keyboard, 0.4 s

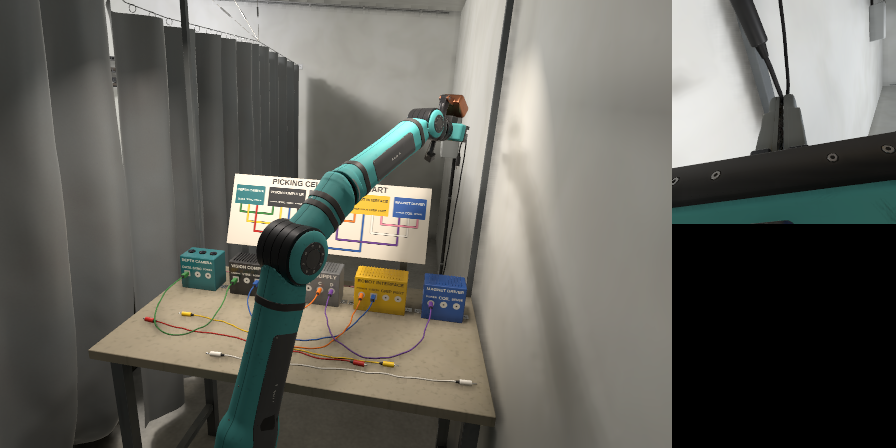R 399 143 1363, 68 21 70, -72 0 70, 2. Base. Camera 721, 1 31 95, 100 -3 0

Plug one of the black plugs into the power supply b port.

> r33 i3 l3 x2
